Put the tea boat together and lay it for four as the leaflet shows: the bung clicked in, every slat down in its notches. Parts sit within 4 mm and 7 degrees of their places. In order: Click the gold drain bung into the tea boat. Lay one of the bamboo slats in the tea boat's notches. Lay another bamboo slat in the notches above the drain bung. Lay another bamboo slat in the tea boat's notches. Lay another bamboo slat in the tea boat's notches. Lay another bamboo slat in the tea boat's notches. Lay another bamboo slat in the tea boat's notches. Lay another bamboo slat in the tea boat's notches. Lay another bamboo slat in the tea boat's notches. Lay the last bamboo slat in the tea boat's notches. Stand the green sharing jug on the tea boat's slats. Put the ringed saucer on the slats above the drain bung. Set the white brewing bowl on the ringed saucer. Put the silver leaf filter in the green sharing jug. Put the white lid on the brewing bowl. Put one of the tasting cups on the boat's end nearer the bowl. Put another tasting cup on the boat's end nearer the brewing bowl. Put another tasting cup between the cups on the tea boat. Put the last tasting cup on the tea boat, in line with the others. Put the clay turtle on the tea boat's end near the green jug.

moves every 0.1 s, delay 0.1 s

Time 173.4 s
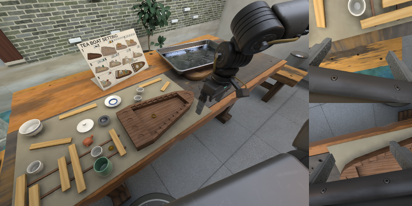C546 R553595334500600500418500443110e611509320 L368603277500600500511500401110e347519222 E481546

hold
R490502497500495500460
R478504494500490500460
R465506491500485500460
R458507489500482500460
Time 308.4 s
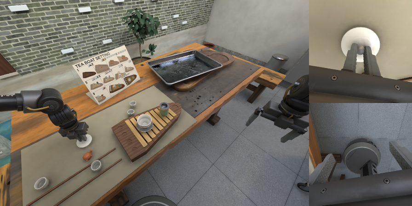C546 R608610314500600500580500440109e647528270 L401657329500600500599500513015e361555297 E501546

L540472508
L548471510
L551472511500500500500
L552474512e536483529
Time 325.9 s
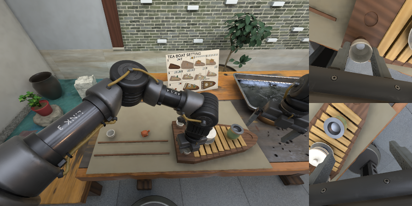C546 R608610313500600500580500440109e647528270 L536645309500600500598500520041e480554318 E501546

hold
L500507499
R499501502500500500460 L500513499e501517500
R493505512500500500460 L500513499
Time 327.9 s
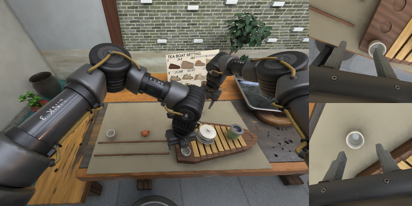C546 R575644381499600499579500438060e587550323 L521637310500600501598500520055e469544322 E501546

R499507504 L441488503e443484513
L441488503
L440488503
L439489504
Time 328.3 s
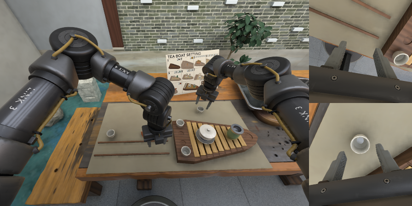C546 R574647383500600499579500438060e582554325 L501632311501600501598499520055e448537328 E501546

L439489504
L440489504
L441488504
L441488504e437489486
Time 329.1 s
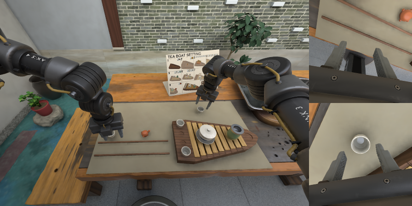C546 R574647383500600500579500438060e582554325 L451622315501600500598499520055e399529320 E501546

L441488503e441493462
L441488503e447489458
L442488504e452490456
L442488504e455497455
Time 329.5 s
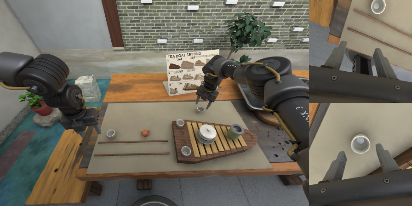C546 R574647383500600500579500438060e582554325 L428618316501600500598499520055e376526305 E501546

L442488504e458504455
L442488504e463507456
L443489504e469505458
L452490504e479500466
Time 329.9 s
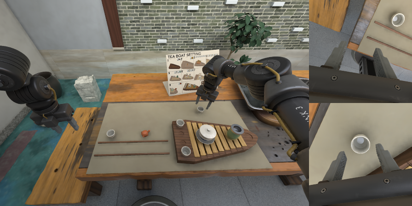C546 R574647383500600500579500438060e582554325 L405613318501600500598499520055e359527287 E501546

L463492503e486498475
L479495502
hold
hold
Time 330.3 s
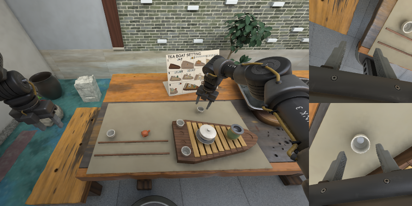C546 R574647383500600500579500438060e582554325 L393610319501600500598499520055e352527276 E501546

hold
hold
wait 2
R499500500
hold
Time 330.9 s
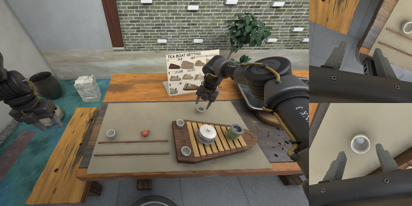C546 R574647383500600500579500438060e582554325 L393610319500600500598500520055e352527276 E501546

hold
hold
R501510500 L511507505500500500505
R502521500 L523516510
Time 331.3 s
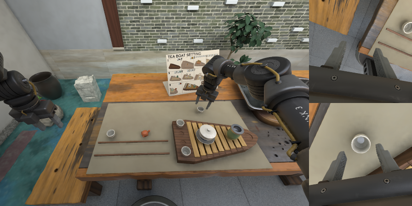C546 R574647383500600500579500438060e582554325 L393610319500600500598500520055e352527276 E501546

R502528500e492526500 L536525516
R501525502 L543530519
R500517501 L546532520
R500509500 L546532520
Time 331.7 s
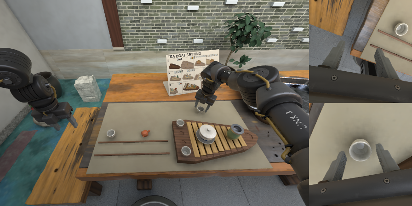C546 R574656383500600499579500438060e579562325 L405619324500600500598500520060e360527290 E502546

R500503499 L546532519e541514545
R500501499500500500477 L547533520e542516542
L546534520e543519538
L543536519
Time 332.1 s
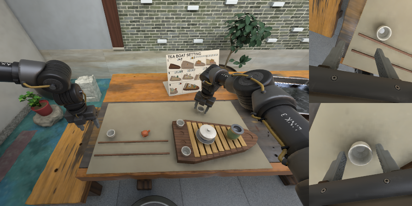C546 R574658383500600500579500438060e578565325 L420630331500600499598501520060e376533308 E502546

L532535514
R500500500 L519530508
L508519503
R499498499
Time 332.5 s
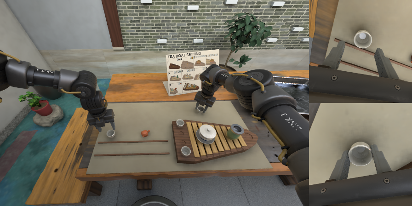C546 R574659383500600499579500438042e578565325 L436645337500600499598500520060e389542318 E501546

R494490493
R488480486
R480472476
R473469467500500500500
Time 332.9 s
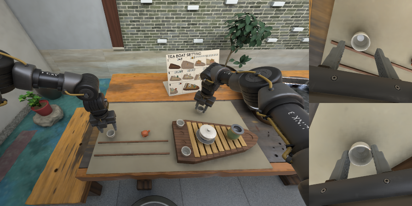C546 R573656381500600500579500438042e583560324 L437647337500600500598500520060e390543318 E501546

R469469462
R467470461
R466474461e510480496
R465477460e502477498
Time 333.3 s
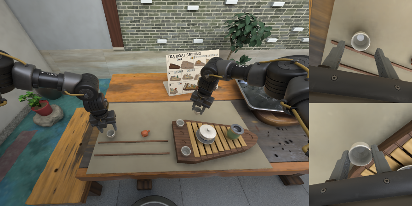C546 R561643367500600501579500438042e594550322 L436647338500600500598500520060e389543319 E501546

R464482457e498479499
R464488456e493488501
R463494456e489496503
R464500458e483497505
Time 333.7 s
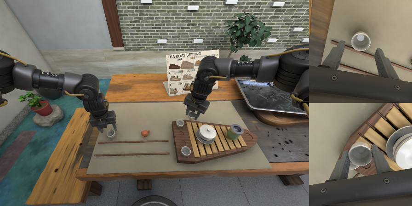C546 R549637353500600501579500438042e595543321 L436647338500600500598500520060e389544319 E501546

R470508464e482495505
R479512475e482500505
R489510486 L500500500
R496505494
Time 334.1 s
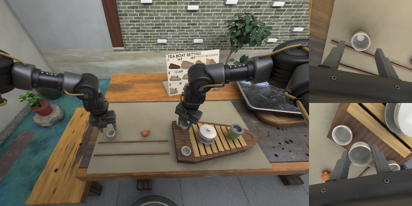C546 R536638337500600500579500438042e588542323 L436647338500600500598500520060e389543319 E501546

hold
hold
hold
hold
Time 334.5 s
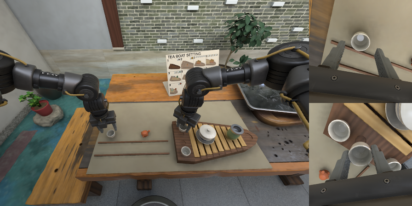C546 R535640336500600500579500438042e587543323 L436647338500600500598500520060e389544319 E501546

R500510500 L500510500
R501521500 L500521500
R501526500 L500527500
R500521501 L500525501
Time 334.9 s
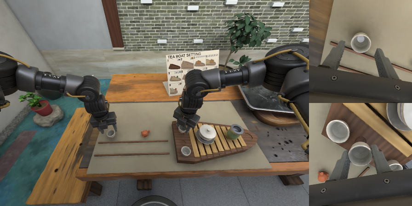C546 R535643336500600499579500438042e587546324 L436651338500600500598500520060e390547320 E501546

R500514500e499508501 L500517500e499518500
R500508500 L500509499e497515499
L500503500
R500501499 L500501500
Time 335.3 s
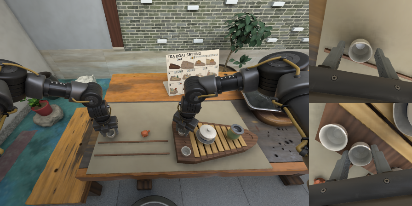C546 R535649336500600500579500438042e586550324 L436658338500600500598500520060e390553319 E501546

hold
hold
R500500500
R500500500500500500512 L500500500500500500477
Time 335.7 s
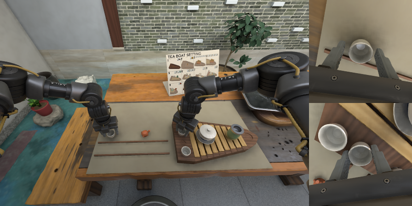C546 R535650336500600500579500438042e586550324 L436659338500600500598500520060e390554319 E501546

hold
hold
hold
hold
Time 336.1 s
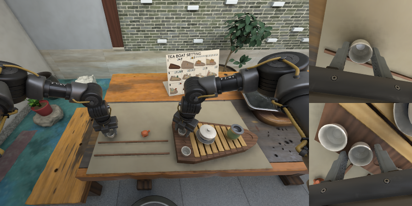C546 R535650336500600500579500438054e586550324 L436659338500600500598500520043e390554319 E501546

hold
R500500500
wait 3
R500493500 L506495499
R500480500 L516488497
R506466498500501500500 L531482495
R517457495500504500500 L545481493
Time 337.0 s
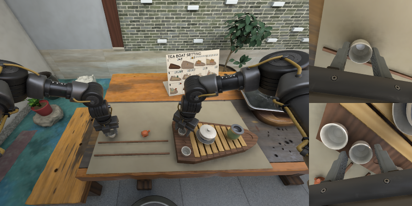C546 R535647336500600500579500438054e587548324 L439657337500600500598500520043e392553320 E501546

R530458490500506500500 L554482491
R540462488500508500500 L558483491
R547470485500509500500 L557485491e548491514
R550476484499510500500 L556485491e550491511
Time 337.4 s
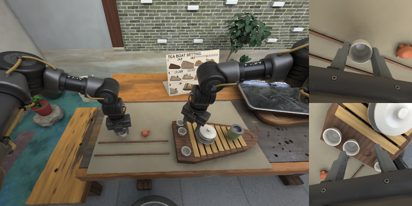C546 R545631333500600500574501433054e599537319 L458650334500600500598500520043e406550326 E501546

R552481483499511499500e547484469 L557486491e552492509
R553484483499511499500e544480465 L557487491e553494506
R554484483500511500500e543480461 L558486491
R553485483500511500500 L557487491
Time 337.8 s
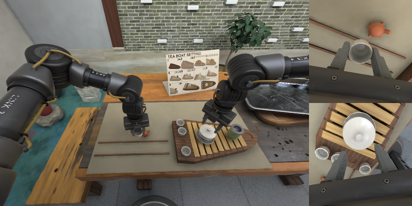C546 R565622327500600500564500423054e617530307 L480644331500600500598500520043e426547329 E501546

R553485483500511500500 L557488490
R553484484499511499500 L556488491
R554484483499512499500 L557488491
R553485483499511499500e532497453 L557488491
